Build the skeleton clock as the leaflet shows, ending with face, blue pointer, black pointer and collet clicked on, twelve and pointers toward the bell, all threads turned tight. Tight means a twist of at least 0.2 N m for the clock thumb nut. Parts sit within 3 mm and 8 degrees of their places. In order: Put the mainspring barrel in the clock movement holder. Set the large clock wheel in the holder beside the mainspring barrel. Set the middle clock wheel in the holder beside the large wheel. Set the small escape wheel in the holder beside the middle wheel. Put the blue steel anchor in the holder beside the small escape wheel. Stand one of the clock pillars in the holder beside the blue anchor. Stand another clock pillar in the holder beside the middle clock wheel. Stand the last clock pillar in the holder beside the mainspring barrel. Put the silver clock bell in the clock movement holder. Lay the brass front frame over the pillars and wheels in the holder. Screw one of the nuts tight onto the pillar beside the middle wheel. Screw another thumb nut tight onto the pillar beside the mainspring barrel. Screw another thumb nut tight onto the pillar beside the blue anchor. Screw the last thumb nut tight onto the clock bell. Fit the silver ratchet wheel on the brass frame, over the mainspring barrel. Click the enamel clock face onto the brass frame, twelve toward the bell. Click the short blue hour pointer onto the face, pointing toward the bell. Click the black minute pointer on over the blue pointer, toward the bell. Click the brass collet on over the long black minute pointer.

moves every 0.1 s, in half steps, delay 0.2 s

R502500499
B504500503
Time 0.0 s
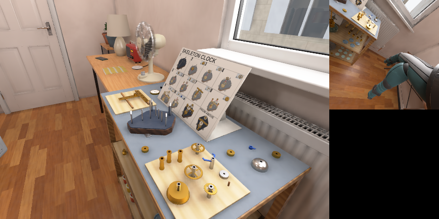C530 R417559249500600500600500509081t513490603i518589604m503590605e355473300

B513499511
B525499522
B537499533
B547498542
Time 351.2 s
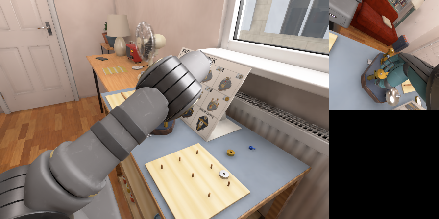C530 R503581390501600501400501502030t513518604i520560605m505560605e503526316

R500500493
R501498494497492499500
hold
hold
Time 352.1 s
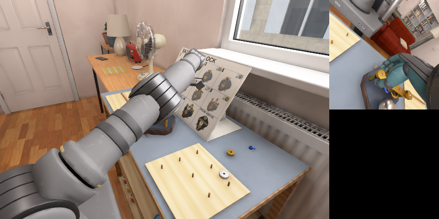C530 R503582389500600500406500466028t513519604i520560605m505559605e496537329

R499498498500506500500t500499500i500495500m500499500
R499500498500510500500i500497500
R501500497500528500500t501504499i500499499m500498499
R502498499500552500500t501510498i499498499m500496498
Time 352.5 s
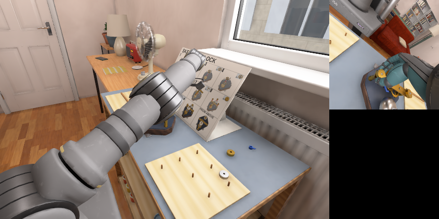C530 R503582390500600500405500469021t512521605i520555606m506555606e497536328

R502498499501584502500t501508499i499499500m500497499
R502498499503612501500i499498500m500497499
R501498497503630501500t501508498i499497499m499496499
R500498496501638502500t501509498i500496499
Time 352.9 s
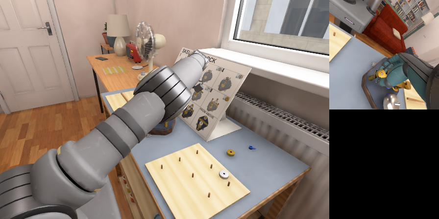C530 R503582390501600499400501494020t512522604i520555605m506554605e501531322

R500498496501642502500t502510497i500495498m499496498
R501498497501642502500
R501498497501644502500
R501500497500640500500
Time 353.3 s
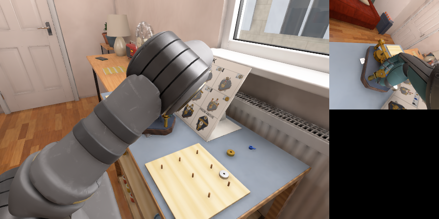C530 R503582390501600500423501563019t512522604i520554605m505554605e501514304

R501500497502628499500
R501498497502612499500
R501498497502602499500
R499496498502596499500
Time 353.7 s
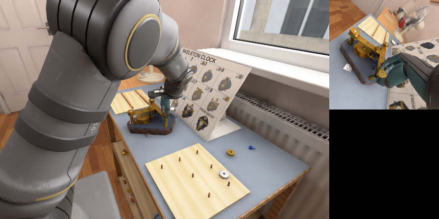C530 R503582390500600498491502600018t512523604i520554605m505554604e484500299

R499496498502592499500
R499496498502592499500
R500496500502606499500
R500496500502622496500
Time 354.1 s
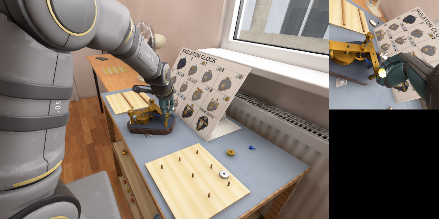C530 R503582389499600498545502589018t512524604i521555605m505555605e468496302

R501494502501634494500t502507499i498493499m500494499
R503494501500640493500
R503494501500642496500
R500496500500642496500t502510498m500496499
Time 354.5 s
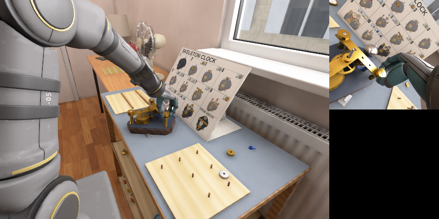C530 R502582389498600500590502544018t512524604i521555605m505555605e459498310

R499496498498642497500
R497498499499636498500
R499498498497602499500
hold
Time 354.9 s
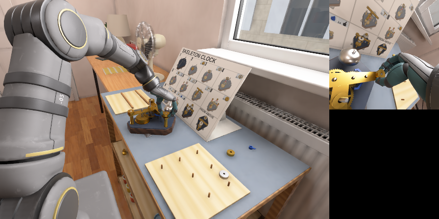C530 R503582389499600501594501466019t512522605i520554605m505553605e457508325

hold
hold
R500498500500502500500
Rt502507498i500497499m501499499
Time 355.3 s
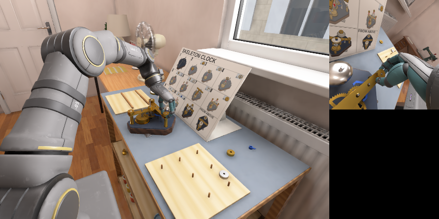C530 R503582389500600500571500429018t512522605i520554605m505553605e459517333

hold
Rt501504499i500498499m500499499
R502498499500498500500t500500501i499499500m499499500
R502496499500496500500t500499500i499500500m499500500
R502498499500494500500t500498500i499501500m500501500
R502498499500484500500t500498500i500502500m500502500
